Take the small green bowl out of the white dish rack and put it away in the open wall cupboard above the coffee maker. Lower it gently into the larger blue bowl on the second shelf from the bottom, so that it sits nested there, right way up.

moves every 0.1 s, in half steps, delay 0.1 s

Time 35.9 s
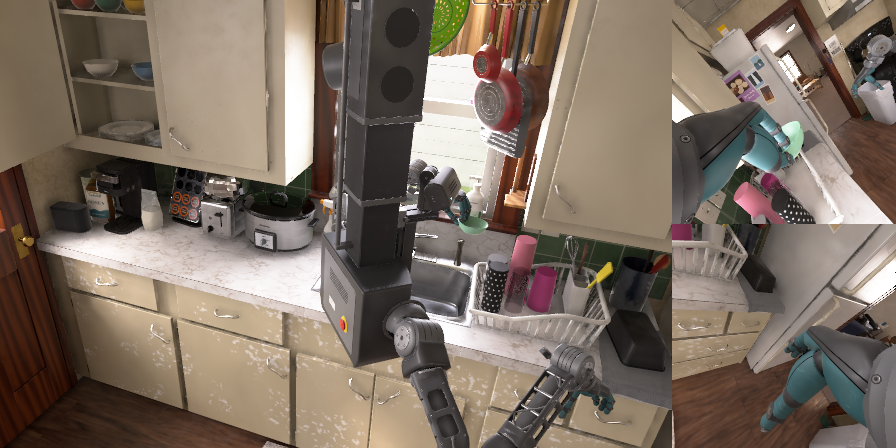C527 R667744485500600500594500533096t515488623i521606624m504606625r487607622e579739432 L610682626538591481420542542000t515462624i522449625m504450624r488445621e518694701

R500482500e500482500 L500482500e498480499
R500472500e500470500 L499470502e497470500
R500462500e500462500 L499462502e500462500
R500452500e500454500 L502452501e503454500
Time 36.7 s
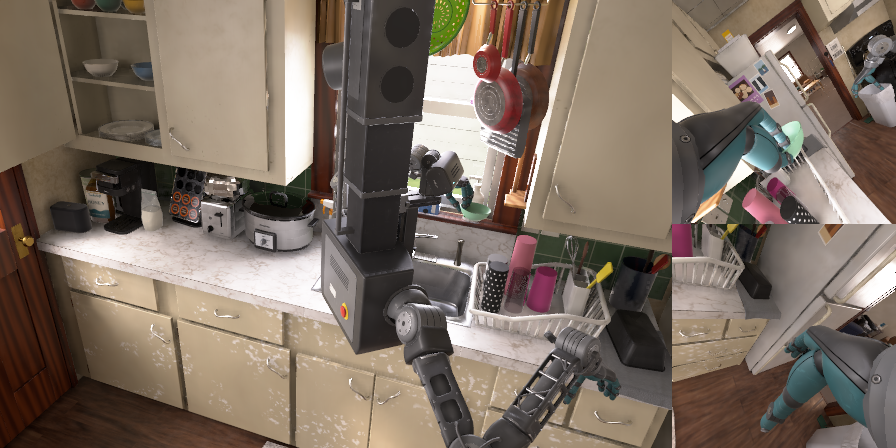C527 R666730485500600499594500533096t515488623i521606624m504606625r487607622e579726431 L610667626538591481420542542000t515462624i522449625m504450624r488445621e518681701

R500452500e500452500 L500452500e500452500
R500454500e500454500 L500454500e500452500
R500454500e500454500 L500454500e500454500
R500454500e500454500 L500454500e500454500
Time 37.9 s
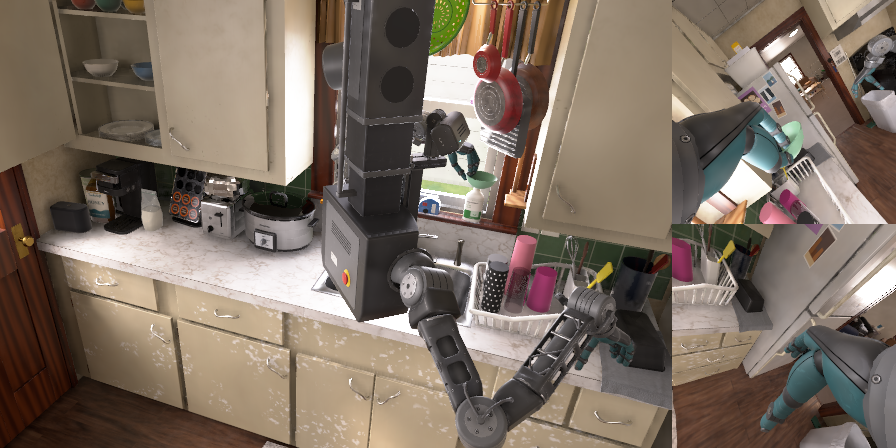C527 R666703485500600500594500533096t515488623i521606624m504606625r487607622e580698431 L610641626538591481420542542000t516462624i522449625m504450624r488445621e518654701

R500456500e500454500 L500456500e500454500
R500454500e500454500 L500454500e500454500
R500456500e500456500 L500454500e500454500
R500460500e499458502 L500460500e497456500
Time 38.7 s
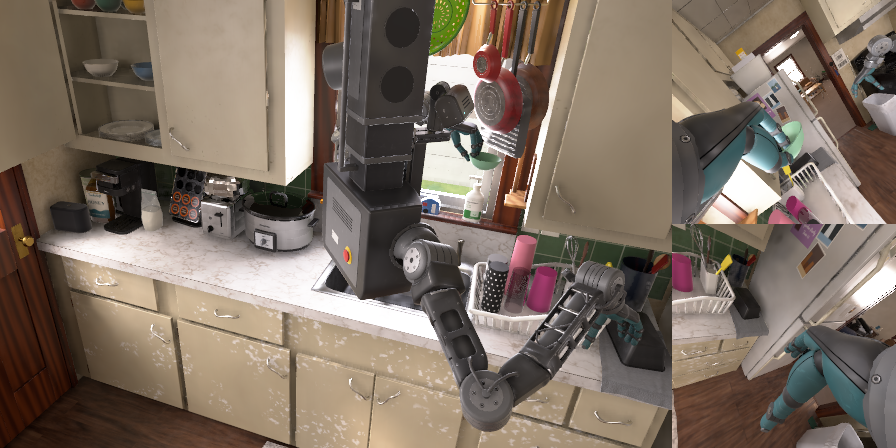C527 R667687485500600500594500533096t515488623i521606624m504606625r487607622e579682432 L610625626538591481420542542000t516462624i522449625m504450624r488444621e517637701

hold
hold
hold
hold
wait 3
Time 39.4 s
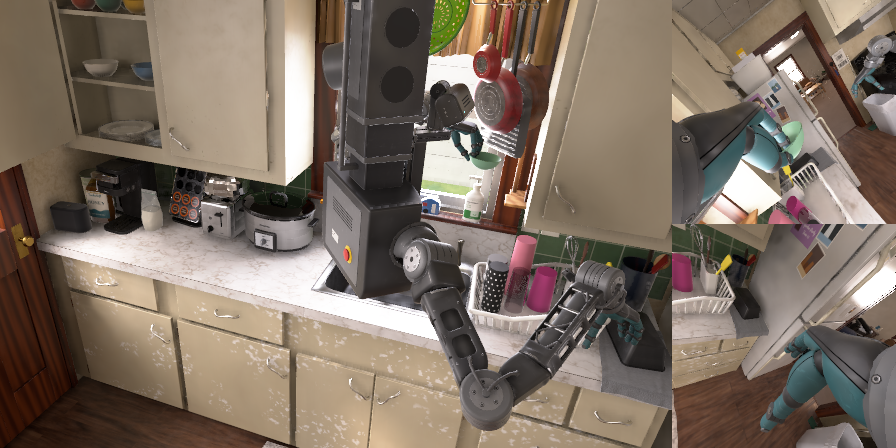C527 R667687485500600500594500533096t515488623i521606624m504606625r487607622e579682432 L610625626538591481420542542000t516462624i522449625m504449624r489444621e517637701

hold
B497502508
Lm501504498r500502499 B490508523
B482515543
B475521558
B473525566
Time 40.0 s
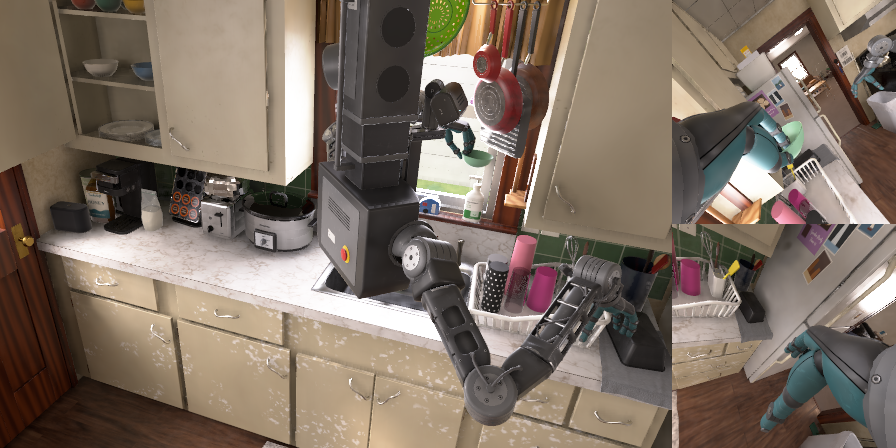C527 R667687494500600500592500539096t515488623i521606624m504606625r487607622e582682436 L603624632539591483417542537000t516461624i522449625m505449624r489444621e505637702

B474526566
B478524559
B484519545
B492511526
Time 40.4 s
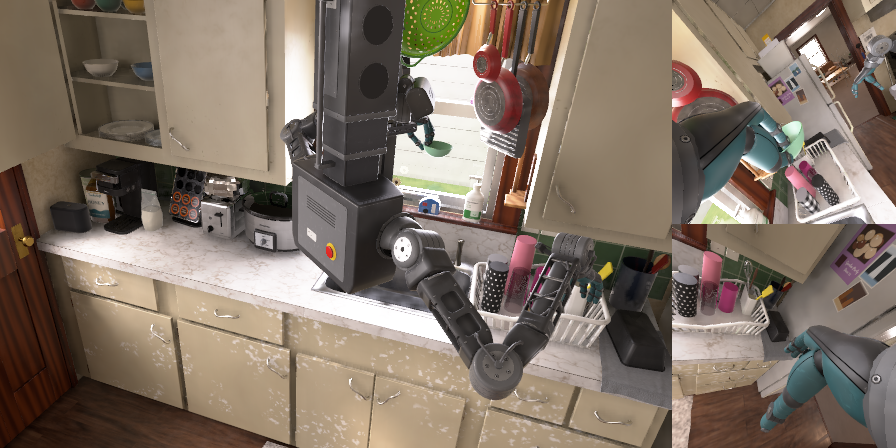C527 R662687525500600499584501555096t515488623i521606624m504606625r487607622e590682453 L574624649541591490412542522000t516461624i522449625m505449624r489444621e466637700

B497505510
B497504503
B494509504
B489515509
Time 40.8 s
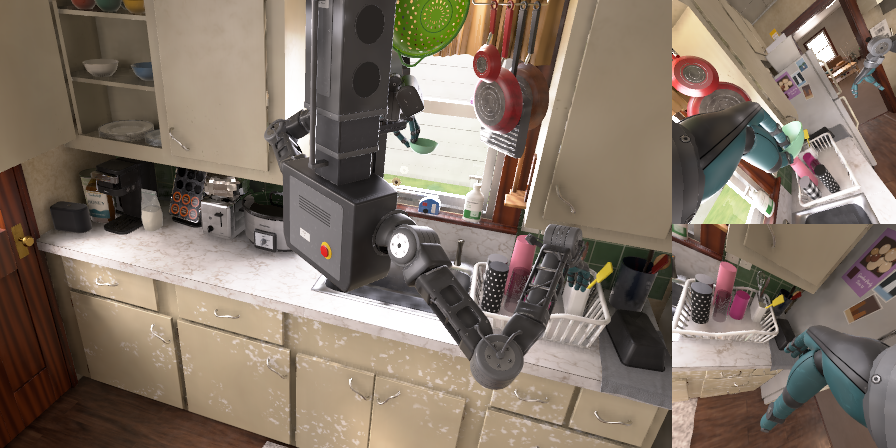C527 R660687534500600499581500559096t515488623i521606624m504606625r487607622e591682458 L567624654542591492411542518000t516461624i522449625m505449624r489444621e456637699

Lt502477490i497515493r500502500 B485522513
B482527516
B479533519
B476538522
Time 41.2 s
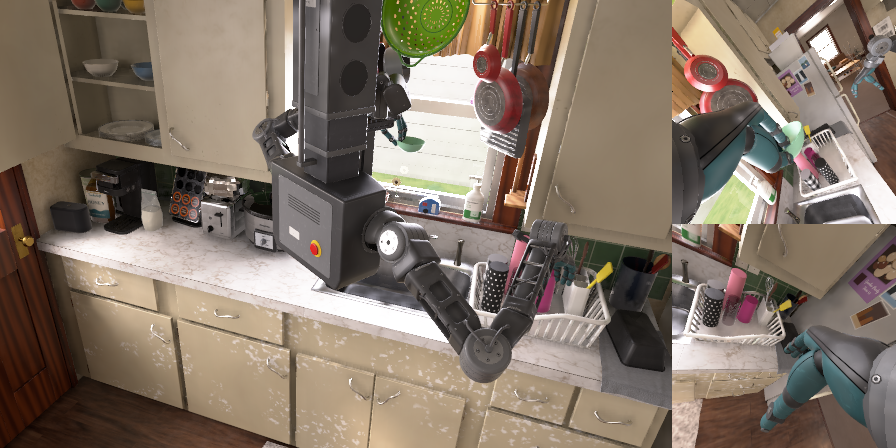C527 R652687542500600499579500561096t515488623i521606624m504606625r487607622e586682464 L555624659542591493411542515000t516461624i522449625m505449624r488443621e443637701

B473543525
Lr500503499 B471547527
B470552529
B469557531
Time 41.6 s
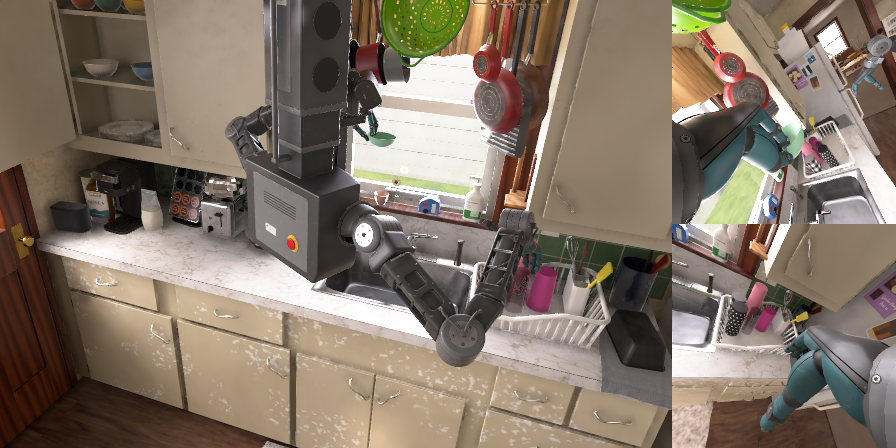C527 R638687557500600499575500566096t515488623i521606624m504606625r487607622e574682477 L534624667542591496410542510000t516461624i522448625m505449624r488444622e416637703

B468561533
B468565534
B469568535
B469570536
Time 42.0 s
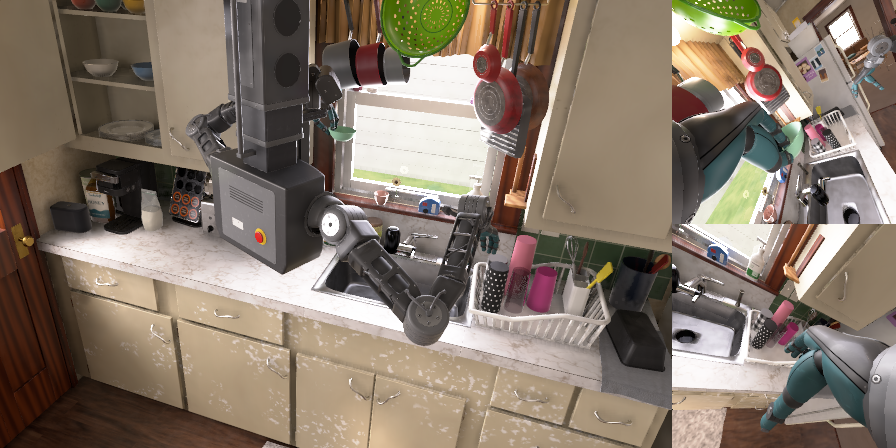C527 R610687582500600499569501573096t515488623i521606624m504606625r487607622e557682495 L496624682542591500409542500000t516461624i522448625m505449624r488444621e379637706

B470572537
B472574538
B474575538
B476575537
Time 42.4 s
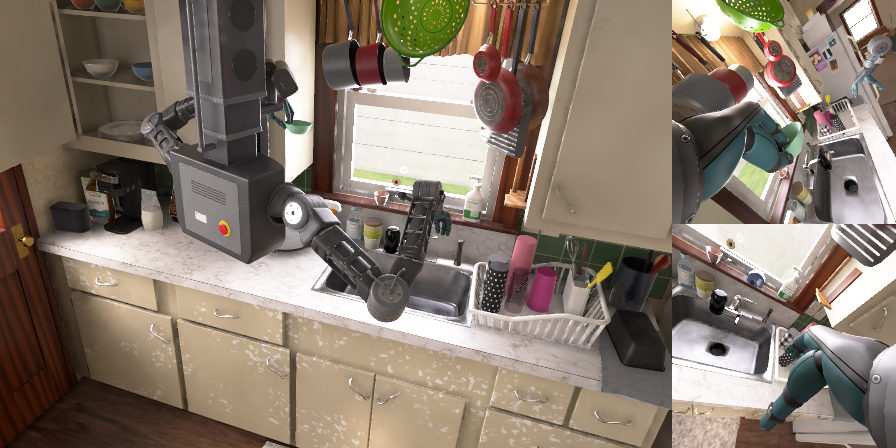C527 R580687609500600499561501579096t515488623i521606624m504606625r487607622e536682516 L456624696542591504410542491000t516461624i522448625m505449624r488444621e337637708

L500500500499500502500 B479574536
B481573535
B483570535
B486568533
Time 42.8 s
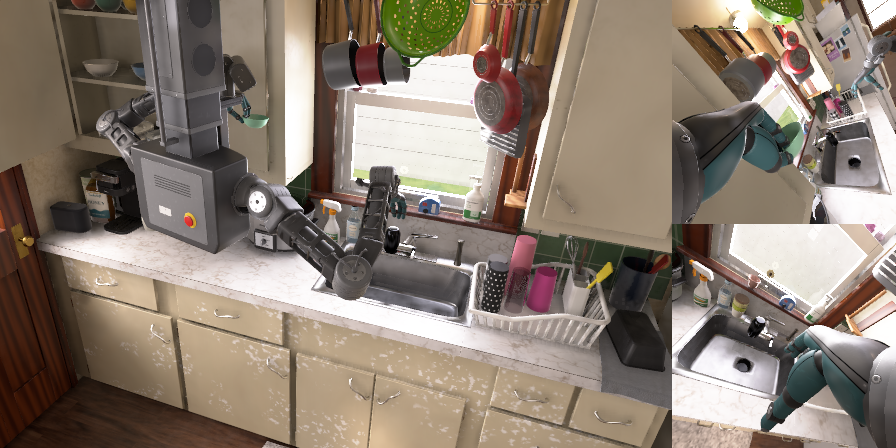C527 R549687636500600499552500585096t515488623i521606624m504606625r487607622e514682539 L416624710541591508411542482000t516461624i522448625m505449624r488444621e297637709

B489564531
B490560529
B492555527
B494550525
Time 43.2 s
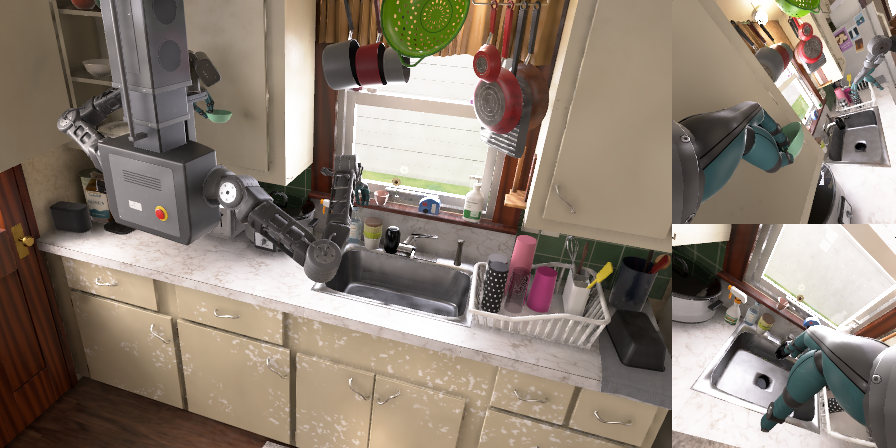C527 R520687658500600499544500590096t515488623i521606624m504606625r487607622e495682558 L382624720540591512413542474000t516461624i522448625m505449624r488444621e263637709

B496545522
B497539519
B498533516
B498526513
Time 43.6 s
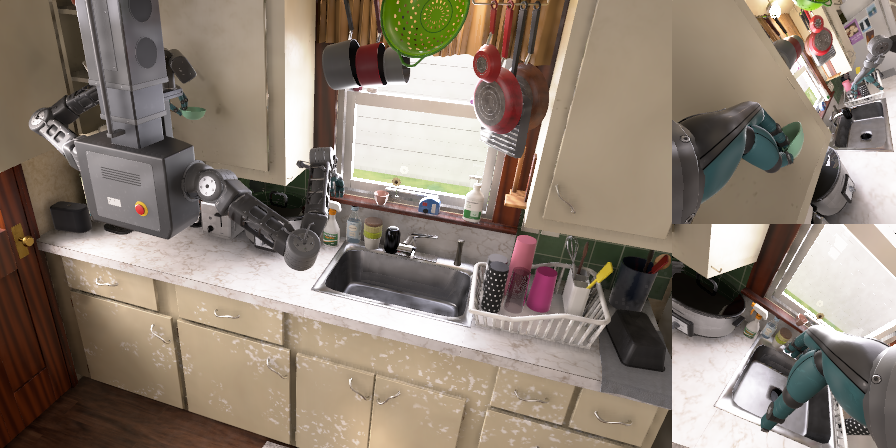C527 R500687674500600499539500592096t515488623i521606624m504606625r487607622e480682573 L357624727539591514415542468000t516461624i522448625m505449624r488444621e240637708

B499520510
B500513506
B500506503
hold
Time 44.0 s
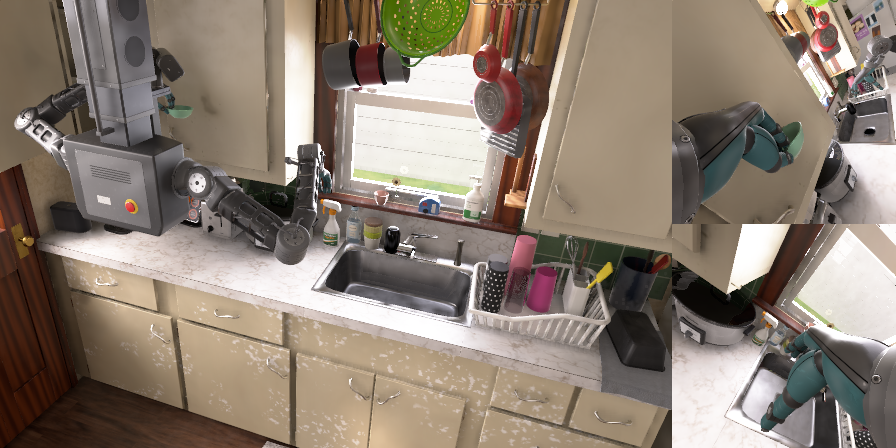C527 R490687681500600499536500593096t515488623i521606624m504606625r487607622e474682580 L346624730539591516416542466000t516461624i522448625m505449624r488444621e229637708

hold
hold
hold
hold
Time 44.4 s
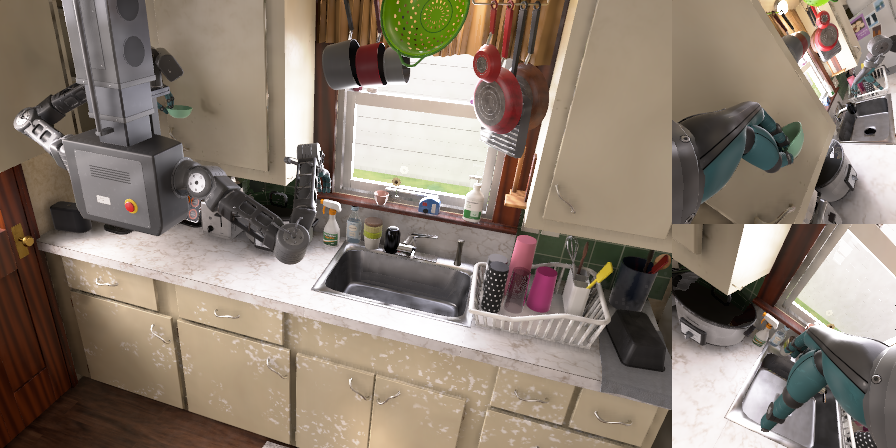C527 R490687681500600500536500593096t515488623i521606624m504606625r487607622e473682580 L346624730539591516416542466000t516461624i522448625m505449624r488444621e229637708

hold
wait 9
L481488507501496498500
L458476514501492498500
L433464524501484496500
